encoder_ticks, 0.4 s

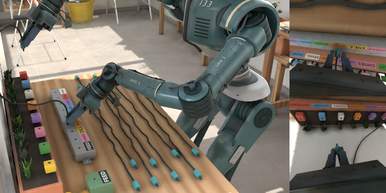R joints 102 30 -95 76 73 -55 37, 690 -128 265, 69 19 -70, -27 96 -1, 14. L joints 63 27 -80 94 28 -63 60, 594 54 51, 69 -17 -71, 24 97 0, 24. Torso joints 360. Base. Camera 767 1131 688, -33 -82 -46, -93 37 0
3203,2390,971,2910,2884,1420,2470,14,2768,2356,1142,3114,2370,1336,2735,24,360,0,0,2048

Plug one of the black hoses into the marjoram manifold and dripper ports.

3204,2367,971,2900,2878,1415,2485,0,2784,2432,1150,3244,2392,1279,2755,24,360,0,0,2048
